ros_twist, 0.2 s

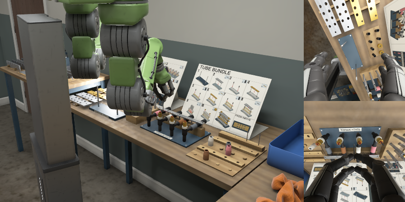R 432 160 1041, 33 10 -94, -29 96 0, 0, tips 18 -8 147, 18 8 147, -18 7 146, -18 -7 146. L 301 588 1068, 0 0 -100, 100 -9 0, 126, tips 18 74 147, 18 -74 147, -18 -74 147, -18 74 147. Base. Camera -263 -995 1529, 44 82 -35, 88 -48 0

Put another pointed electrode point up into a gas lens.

right_twist: {linear: {x: -0.011, y: 0.046, z: -0.009}, angular: {x: 0.04, y: 0.01, z: 0.00}}
right_gripper: {position: 0.000}
right_thumb: {thumb_x: 0.000, thumb_y: 0.000, thumb_z: 0.000}
right_index: {index_x: 0.000, index_y: 0.000, index_z: 0.000}
right_middle: {middle_x: 0.000, middle_y: 0.000, middle_z: 0.000}
right_ring: {ring_x: 0.000, ring_y: 0.000, ring_z: 0.000}
left_twist: {linear: {x: 0.000, y: 0.000, z: 0.000}, angular: {x: 0.00, y: 0.00, z: 0.00}}
left_gripper: {position: 0.126}
left_thumb: {thumb_x: 0.000, thumb_y: 0.000, thumb_z: 0.000}
left_index: {index_x: 0.000, index_y: 0.000, index_z: 0.000}
left_middle: {middle_x: 0.000, middle_y: 0.000, middle_z: 0.000}
left_ring: {ring_x: 0.000, ring_y: 0.000, ring_z: 0.000}
cmd_vel: {linear: {x: 0.000, y: 0.000}, angular: {z: 0.00}}
